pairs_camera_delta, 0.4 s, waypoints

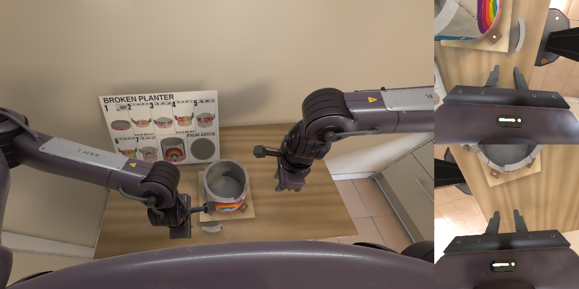R 185 113 549, -1 57 82, 11 -82 57, 30. L -91 242 589, 9 47 88, 8 87 -48, 30. Base. Camera 702, 0 -57 -82

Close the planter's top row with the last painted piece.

R: position x=+95 y=+30 z=+80 rotation rx=+0.0 ry=+0.4 rz=-0.1 | L: position x=+69 y=+26 z=-3 rotation rx=+2.3 ry=+1.6 rz=-1.4 | base forward=+0 left=+0 turn_left=+0.0
